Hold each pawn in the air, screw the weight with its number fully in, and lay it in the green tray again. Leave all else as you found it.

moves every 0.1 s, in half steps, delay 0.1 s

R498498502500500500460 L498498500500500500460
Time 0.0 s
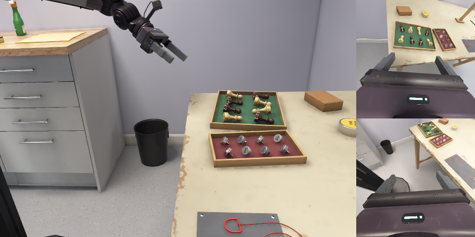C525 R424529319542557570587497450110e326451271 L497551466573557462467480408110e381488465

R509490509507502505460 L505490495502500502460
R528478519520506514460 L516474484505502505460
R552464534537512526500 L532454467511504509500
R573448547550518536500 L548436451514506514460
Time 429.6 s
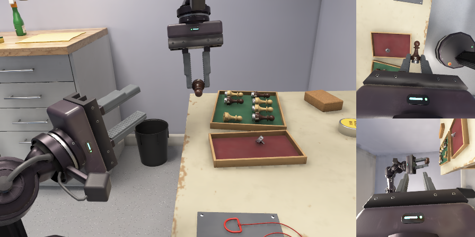C525 R482540357560484578509599512038e361538295 L509551398506595469400504494025e459451470

L545552594495414495500
L547554596495414495500
L547554598496414496500
L545552596497414494500
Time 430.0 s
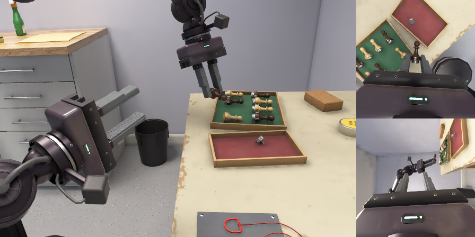C525 R482540356561484578509599513038e361538295 L519563419527593476425505434025e454454477

L546550592497416494500
L539550581496428496500
L524550553498452498500
L511544527498476498500
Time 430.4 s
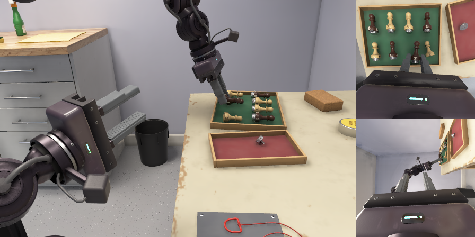C525 R482540356561484578509599513038e361538295 L529575438539592493473504404025e457460478

L503534510500490498500
L498522502500498498510
L496510500500500500509
hold
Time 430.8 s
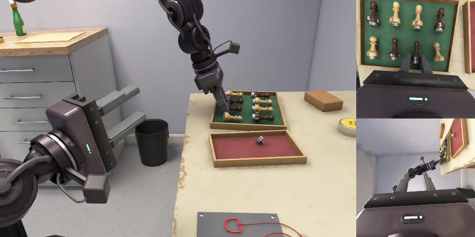C525 R482540356561484578509599513038e361538295 L530582440540591496480504402025e460465478

hold
hold
hold
hold
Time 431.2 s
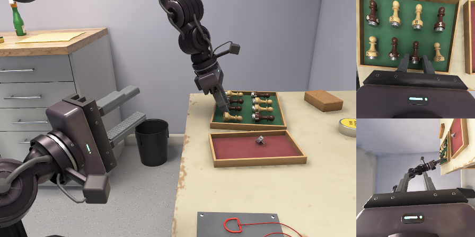C525 R482540356561484578509599513038e361538295 L530583440540592496480504402034e461465477

hold
hold
hold
hold
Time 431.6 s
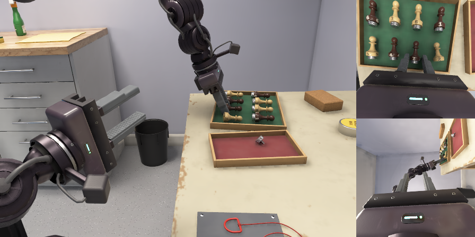C525 R482540356561484578509599513038e361538295 L530582440540592496480504402034e461465477

L486472500
L476450497500498498500
L473452473498488498500
L474468445496478502500
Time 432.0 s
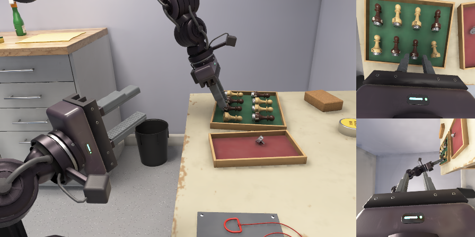C525 R482540356561484578509599513038e361538295 L527576439541591496482504402034e458461478

L480480433496476502500
L483488440496476500500
L490492465496486500500
L495496489498496500500
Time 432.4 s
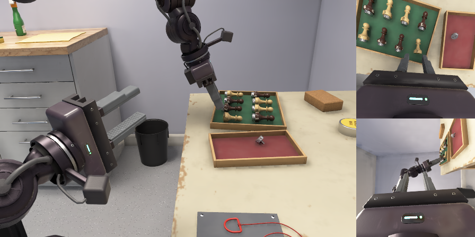C525 R482540356561484578509599513038e361538295 L523572425541591500499500400034e460465478

hold
hold
hold
hold
hold
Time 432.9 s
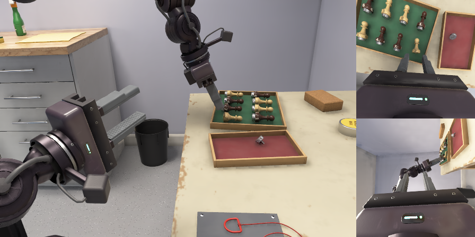C525 R482540356561484578509599513038e361538295 L523572425540591500500500400034e461466478

L498500500
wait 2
L496498500
hold
L502508500
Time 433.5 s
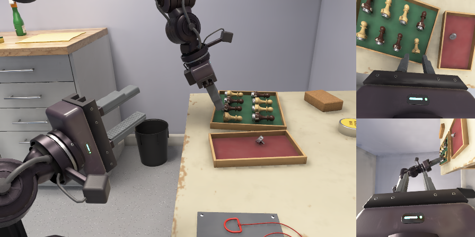C525 R482540356561484578509599513038e361538295 L523572425540591500500500400034e461466478

L510524499502498502500
L514536500
L516538500500500500500
L512530501
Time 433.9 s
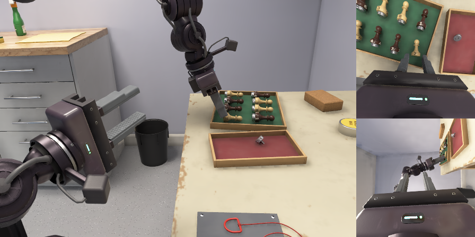C525 R482540356561484578509599513038e361538295 L526579425539592501501501400034e464471477

L506516501
L500506500500500498465
hold
hold
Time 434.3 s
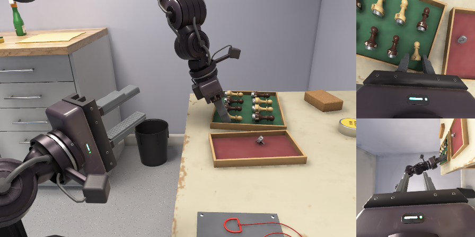C525 R482540356561484578509599513038e361538295 L527583425540592501501500400034e466475476

hold
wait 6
L498496502
hold
hold
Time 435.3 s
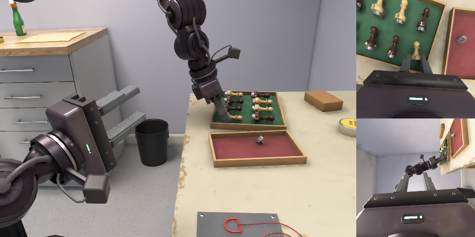C525 R482540356561484578509599513038e361538295 L527582425540592501501500400025e466475476

hold
L496472500
L494448497500504500500
L484442480500524500500
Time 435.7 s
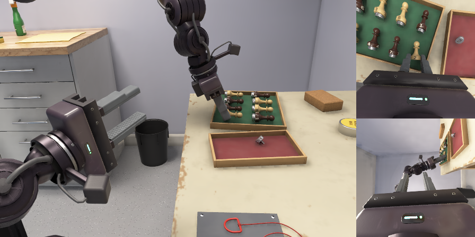C525 R482540356561484578509599513038e361538295 L528578425540592500500500400025e465473476

L472446461500546500500
L462450443500564500500
L456454432500576500500
L452454428500580502500e483482508
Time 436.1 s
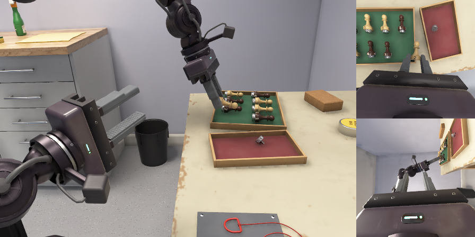C525 R482540356561484578509599513038e361538295 L521567415537592486462501407025e460464478

L452454428498582502500
L452454430498580500500
L452454428500580500500
L452454428500582500500
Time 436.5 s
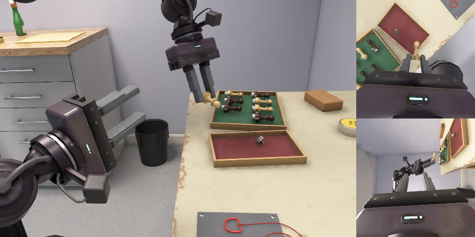C525 R482540356561484578509599513038e361538295 L511557399522592466415501447025e457460478

L454456430500580502500
L459462439500570500500
L464466447500560500500
L465468454500554500500
